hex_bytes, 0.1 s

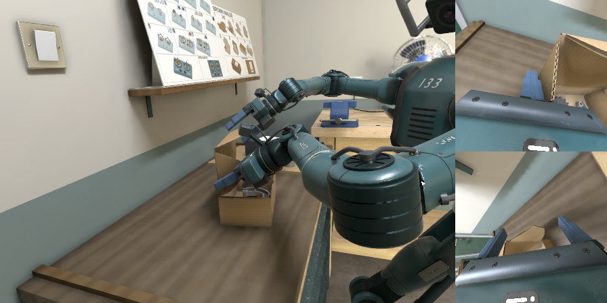R 20 186 919, -81 59 3, 42 54 73, 106. L -35 253 650, -82 50 28, 33 0 94, 0. Base. Camera 1165, -2 26 97, 100 7 0

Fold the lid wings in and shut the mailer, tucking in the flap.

82679986683585289D087800800800800800800FFF800800800
